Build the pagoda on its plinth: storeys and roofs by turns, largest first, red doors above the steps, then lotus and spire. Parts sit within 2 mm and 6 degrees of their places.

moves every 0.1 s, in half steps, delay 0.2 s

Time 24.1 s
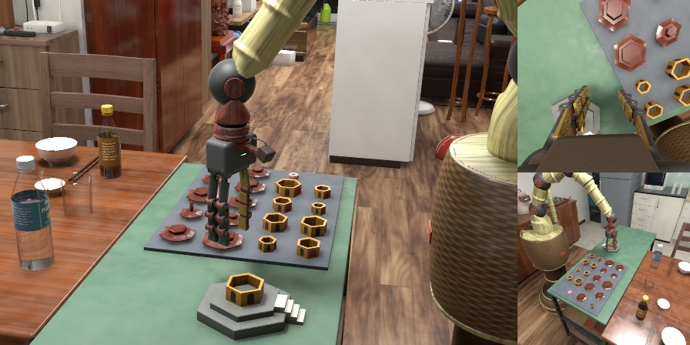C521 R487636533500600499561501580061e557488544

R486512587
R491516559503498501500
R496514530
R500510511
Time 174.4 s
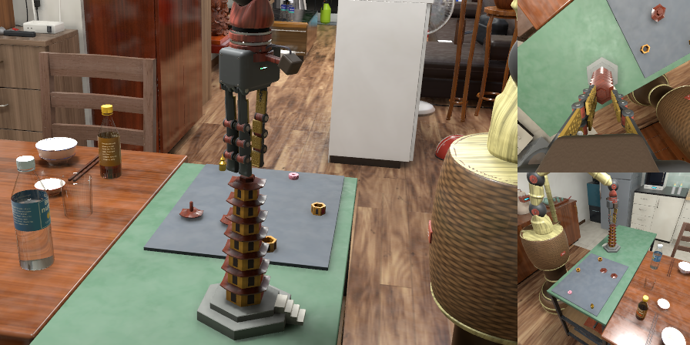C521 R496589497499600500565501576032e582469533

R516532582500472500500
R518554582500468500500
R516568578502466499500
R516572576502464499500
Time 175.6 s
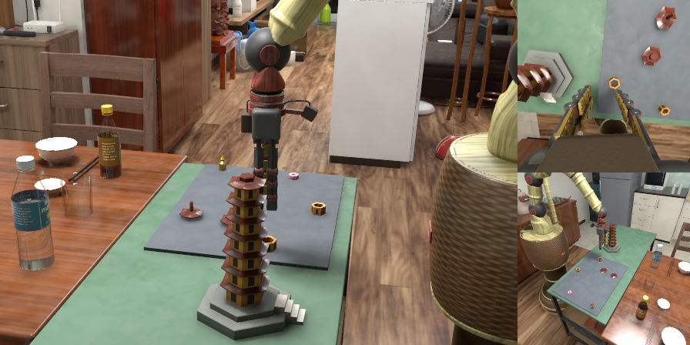C521 R504624543500600500504500600050e573476550

R508546529501492502500
R506528515
R504512505
hold
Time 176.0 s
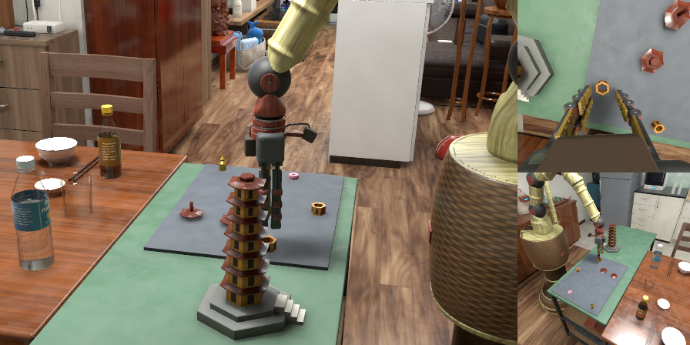C521 R505639552500600499490501599050e566484554

hold
hold
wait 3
R501502497
R501510493
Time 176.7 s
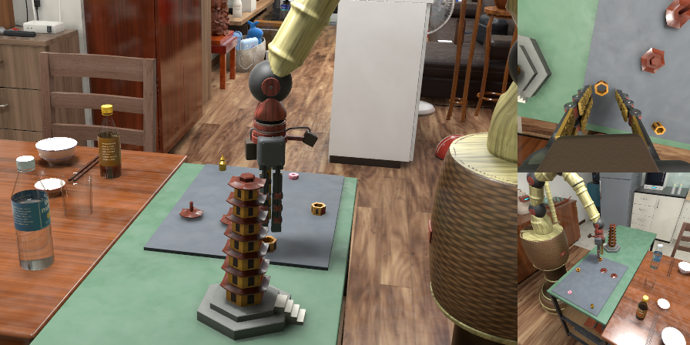C521 R505641553500600500490500600050e565485554

R501524493501500502500
R503534497
R502536499
R502528499501500502476
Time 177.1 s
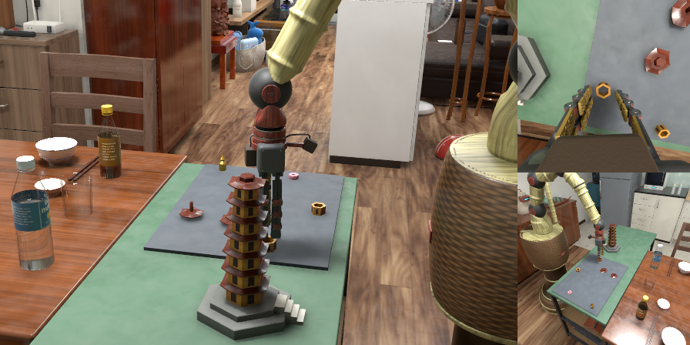C521 R505645551500600500490500600050e563487554

R503518501
R505512502
hold
R501498502
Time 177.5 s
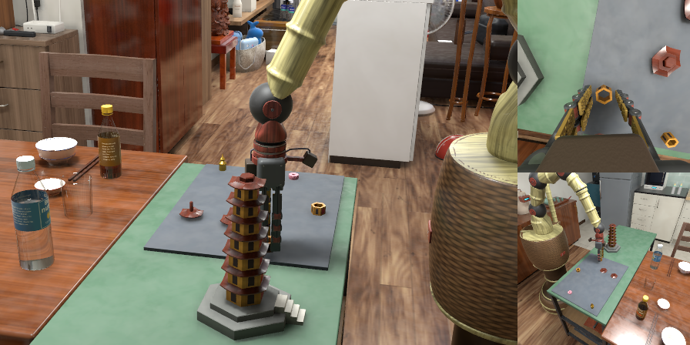C521 R505651551499600501490499600050e560491553

hold
hold
hold
hold
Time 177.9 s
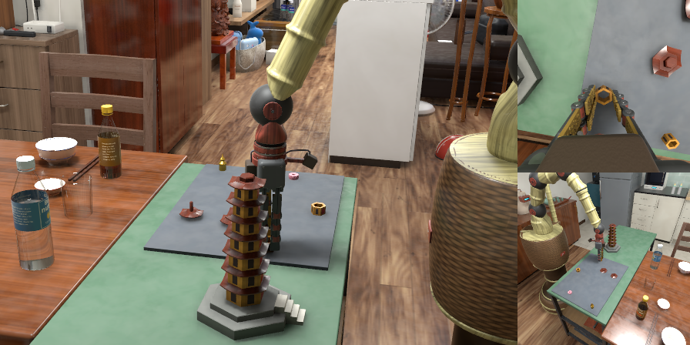C521 R505651551499600501490499600033e560492553

R503486501500500500492
R501472497
R499448487500502500500
R498430475500508500500
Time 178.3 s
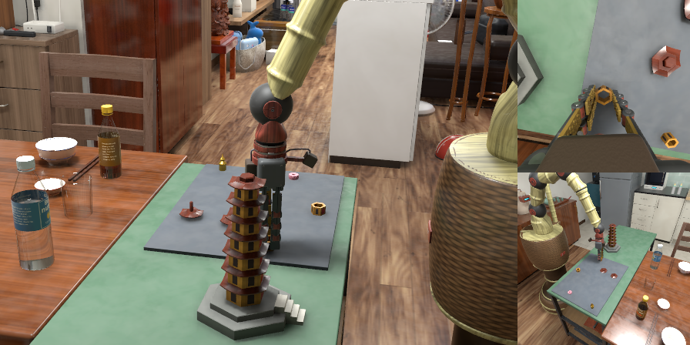C521 R505650551499600501490499600032e560491553

R495414463500518500500
R493408455499524498500
R492406451499528498500
R491404449497532499500
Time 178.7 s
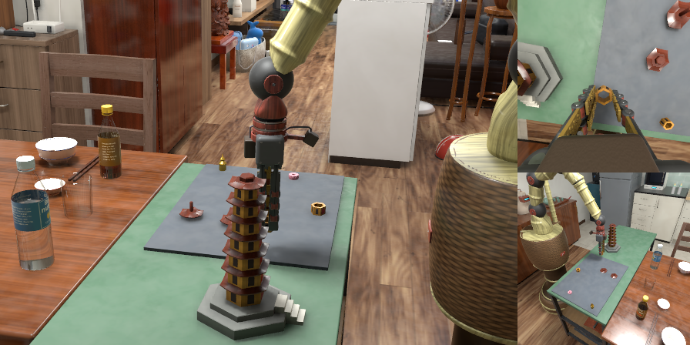C521 R504635545498600501499499600032e567483550

R491404449497532499500
R493406449499530498500
R492406447499532498500
R491406445500532500500
